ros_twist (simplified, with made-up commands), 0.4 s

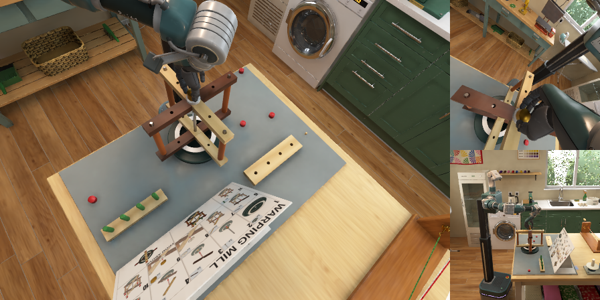R 505 -121 271, 17 2 -98, -98 -12 -17, 23, tips 15 28 124, 22 64 126, 4 67 125, -12 61 122, -28 63 109. Base. Camera 861 -227 726, -35 24 -91, 41 91 9

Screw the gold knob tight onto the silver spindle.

twist: {linear: {x: -0.008, y: 0.004, z: 0.000}, angular: {x: 0.00, y: 0.00, z: -2.09}}
gripper: {position: 0.008}
thumb: {thumb_x: 0.002, thumb_y: 0.010, thumb_z: -0.002}
index: {index_x: 0.000, index_y: -0.004, index_z: 0.000}
middle: {middle_x: 0.000, middle_y: 0.000, middle_z: 0.000}
ring: {ring_x: 0.000, ring_y: 0.000, ring_z: 0.000}
little: {little_x: 0.000, little_y: 0.000, little_z: 0.000}
cmd_vel: {linear: {x: 0.000, y: 0.000}, angular: {z: 0.000}}
